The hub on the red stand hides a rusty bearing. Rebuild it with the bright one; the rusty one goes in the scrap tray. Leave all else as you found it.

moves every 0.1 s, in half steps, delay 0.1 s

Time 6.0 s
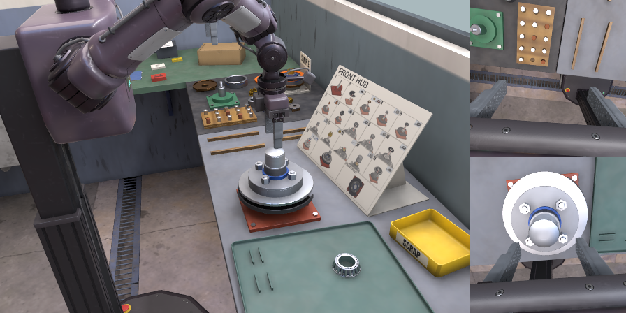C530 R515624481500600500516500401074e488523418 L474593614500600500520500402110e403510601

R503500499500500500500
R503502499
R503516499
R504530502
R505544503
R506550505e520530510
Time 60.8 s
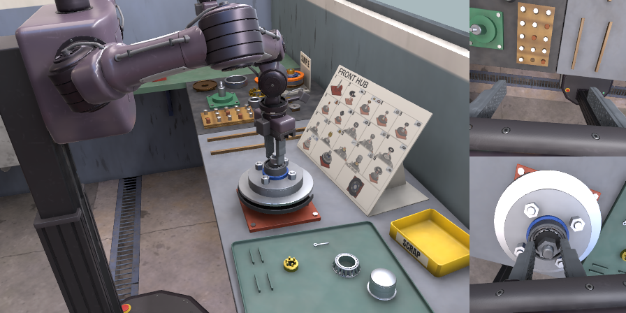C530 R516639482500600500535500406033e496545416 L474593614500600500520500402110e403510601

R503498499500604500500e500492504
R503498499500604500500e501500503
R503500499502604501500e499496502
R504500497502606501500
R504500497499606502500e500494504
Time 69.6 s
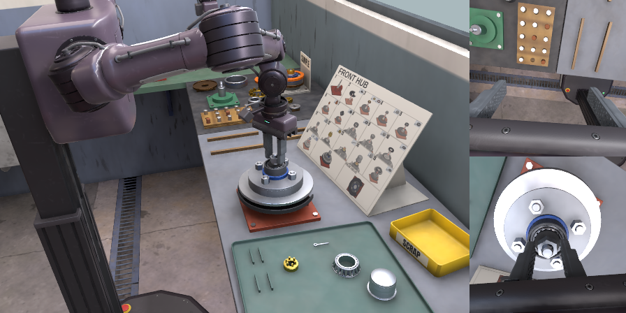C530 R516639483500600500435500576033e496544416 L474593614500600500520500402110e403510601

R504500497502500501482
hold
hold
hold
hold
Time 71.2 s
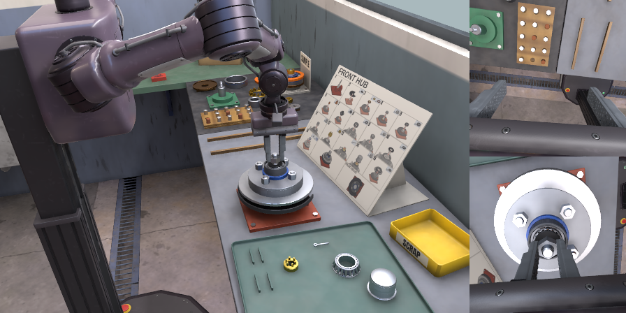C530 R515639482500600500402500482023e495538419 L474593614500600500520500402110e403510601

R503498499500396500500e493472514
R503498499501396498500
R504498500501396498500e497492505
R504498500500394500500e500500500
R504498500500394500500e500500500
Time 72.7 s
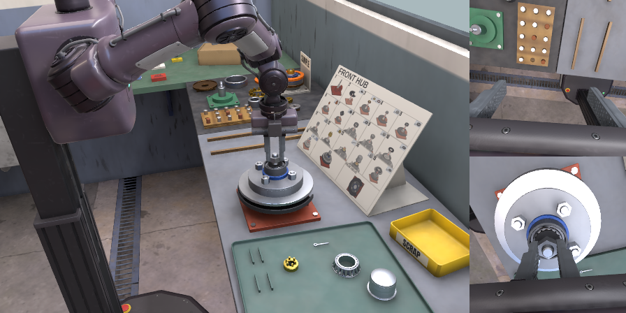C530 R515639482500600500599500516023e493533421 L474593614500600500520500402110e403510601

R503496499500396500500
R503494499500396500500
R503492499500394500500
R503492499500418500500
R503498499500462500500
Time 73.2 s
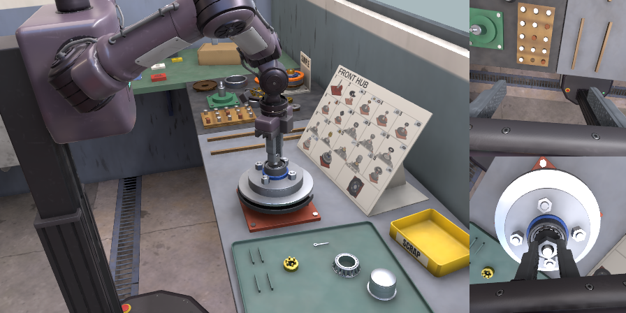C530 R516638483500600500541500591023e492528424 L474593614500600500520500402110e403510601

hold
hold
hold
R503486499
R503470499
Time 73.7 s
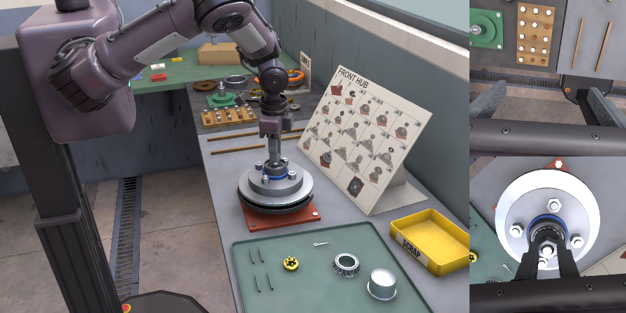C530 R516637483500600500533500594023e492528424 L474593614500600500520500402110e403510601

R503460499
R502458496502502501500
R503468490502510501500
R505482482499524502500
R507498472499544502500
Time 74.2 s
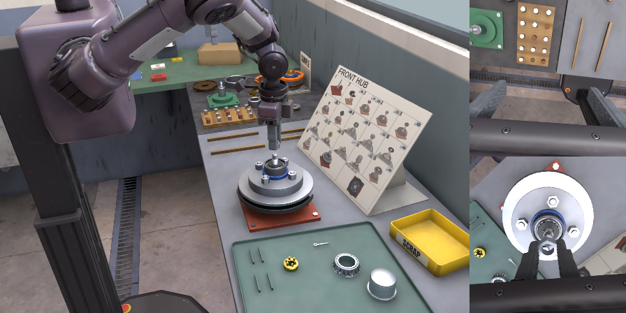C530 R516628481500600500542500591023e489524420 L474593614500600500520500402110e403510601

R510508462500560500500
R510516454500574500500
R510518449500582500500e502542447
R510516449500584500500
R511516447500584500500
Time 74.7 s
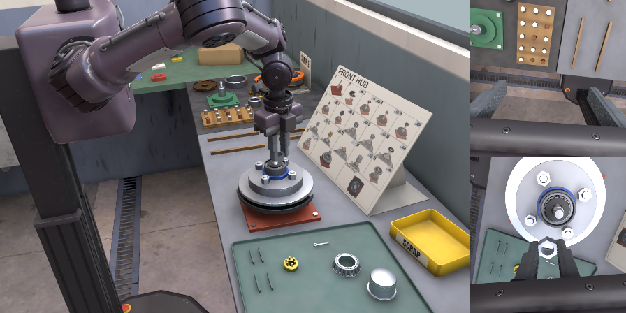C530 R517632470500600500587500549023e489530410 L474593614500600500520500402110e403510601

R510516449500584500500
R510518449500584500500
R510518449500586500500
R510518449499586502500
R511516447500584500500e482516464
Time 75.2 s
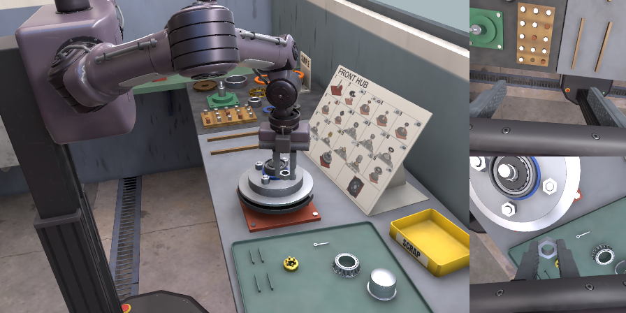C530 R519637456500600500595500470023e486539398 L474593614500600500520500402110e403510601

R511516447500584500500e480512465
R510518449500586500500
R509522451500584500500
R512534454500574500500
R508550462500562500500
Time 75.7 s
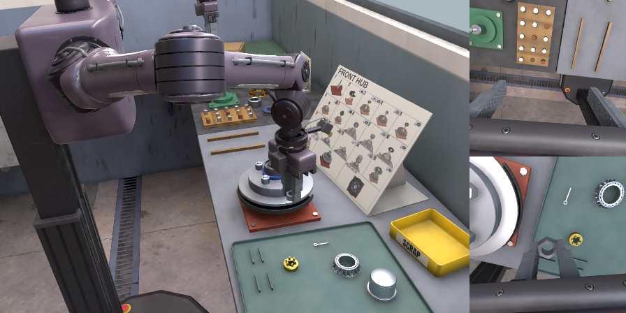C530 R522644441500600500539500408023e481547387 L474593614500600500520500402110e403510601

R506574474500544500500
R505592485500526500500
R505594494e512548506
R504584497e506556501
R503564499e504542500
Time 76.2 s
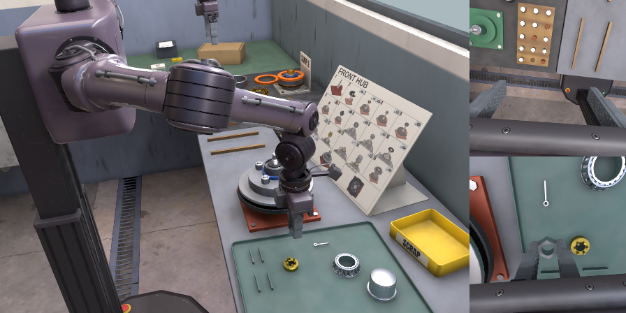C530 R522667437500600500517500401023e484559389 L474593614500600500520500402110e403510601

R503542499
R503526499
R501520498500502500513
R501512498
hold
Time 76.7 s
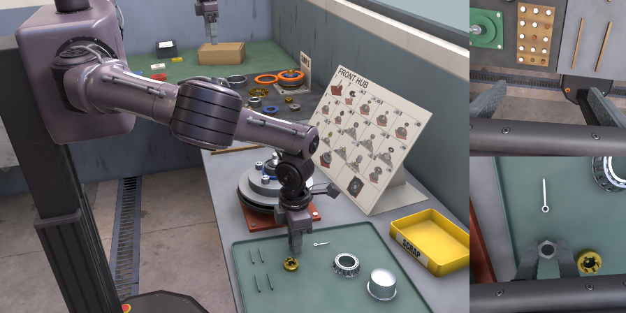C530 R522674437500600500516500401023e485563390 L474593614500600500520500402110e403510601

hold
hold
hold
hold
hold
R504482497500510500500 L504498497500500500460
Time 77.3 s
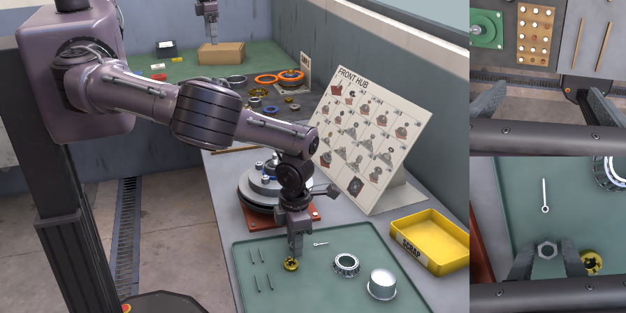C530 R522675437500600500516500401036e485564390 L474593614500600500520500402110e403510601

R504462497500524500500 L504498497500500500460
R503440499502538501500 L503498499500500500460
R503424499502550501500
R502410501500560500500 L504498497500500500460
R500406504502568501496 L505498498500500500460
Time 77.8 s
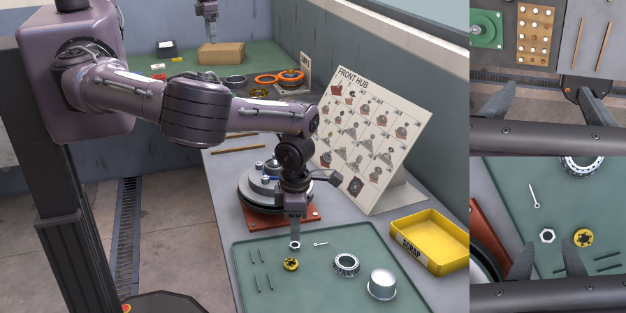C530 R522657437501600501477501403036e481559385 L474593614501600499520499402071e403510601

R497412514504574502500e482466482 L504498500500500500461
R493426523506576501500e487462491
R487444538511578501500e488478492
R481460551515578501500e487494487
R478476561519576503500e490502488
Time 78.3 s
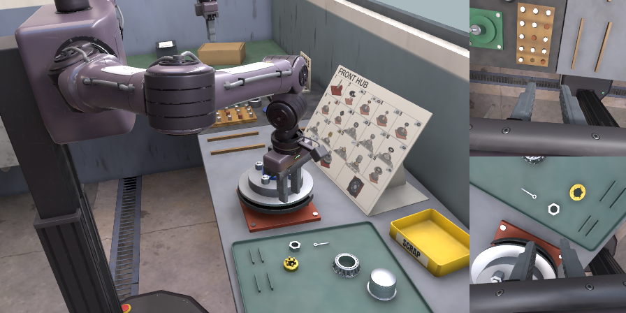C530 R519639445503600507422507437032e478553382 L474593614501600499520499402032e403510601

R477488567522576505500e492508489
R476494571526574506500e494510495
R475494572525574508500
R476494566524568510500
R480494557521558511500
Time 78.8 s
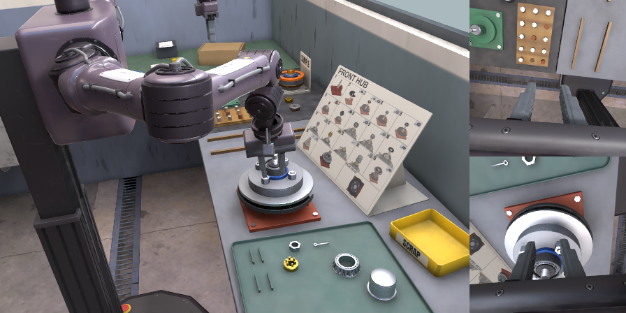C530 R511636466510596526401507511032e477556381 L474593614501600499520499402032e403511601

R486496542518544509500
R493496528512530506500
R496498512507514504500
hold
R503500499
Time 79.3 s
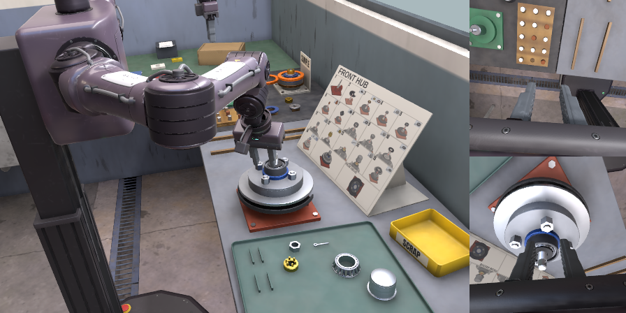C530 R508635473512594532406500535032e477557381 L474593614501600499520499402032e403511601

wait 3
L506496496
hold
L506496496
hold
hold
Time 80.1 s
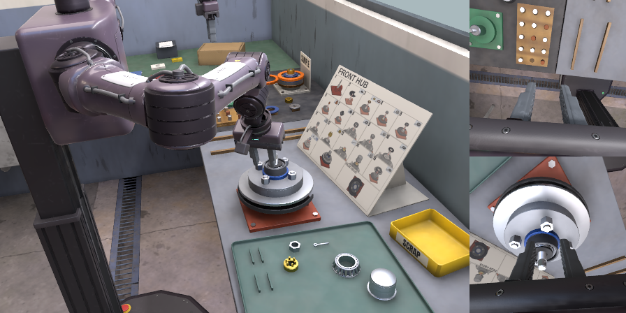C530 R508636473512594532406500535032e477557381 L475593614501600499520499402032e403510600

hold
L504498500
L504500502
L501502503496502498500
L500506504494502495500
L501510507492502494500
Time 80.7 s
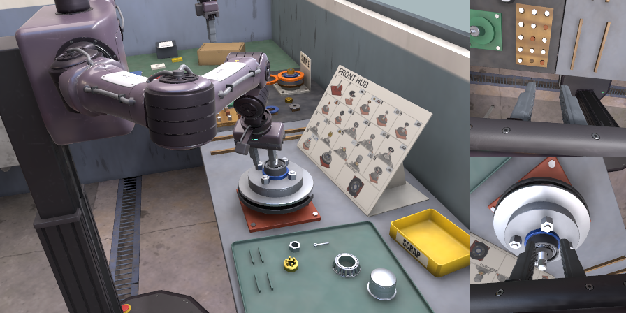C530 R508636473512594532406500535032e477557381 L474593614502600498519497402032e403511601

L500514509490504493500
L502518510488504489500
L503524508487506487500
L504528504485508486500
L507534499483510485500
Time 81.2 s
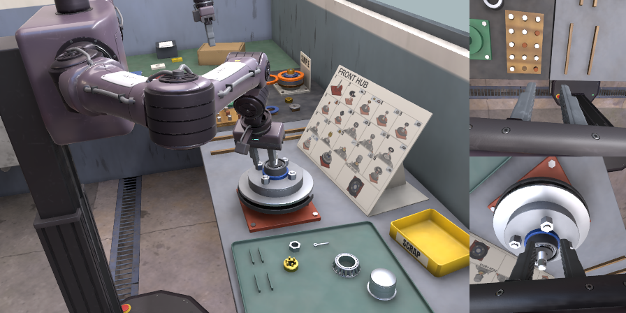C530 R508636473512594532406500535032e477557381 L474600617513598484513482402032e395521608

L512540495481512484500e463564533
L517544488480514481500e467576535
L522550478480516478500e472576529
L531552469478518478500e483580525
L540552457478520478500e493586523
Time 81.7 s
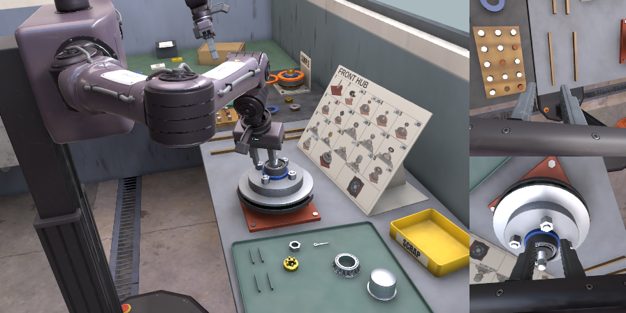C530 R508636473512594532406500535032e478557381 L478613613527589462493463407032e389541617

L545554447478518478500e500588518
Re500506500 L552552437478518478500e509586513
L559548427475520478500
L566544414475520483500
L566542401477522484500e549568500
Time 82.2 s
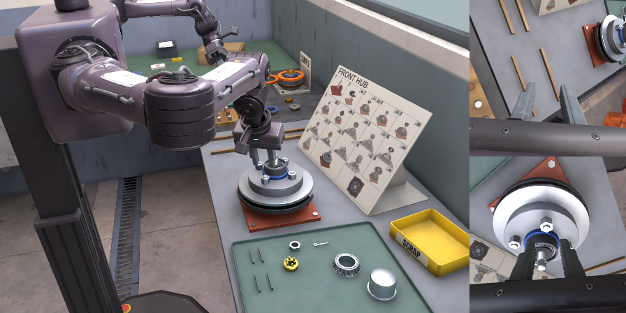C530 R508636473512594532406500535032e477558381 L491628594533571438468446422032e397568620

L570534388479526483500e559552494
L569524376482530482500e571548489
L564518364486534484500e577544481
L558508359488536483500e586536476
L552502356494538481500e589524471
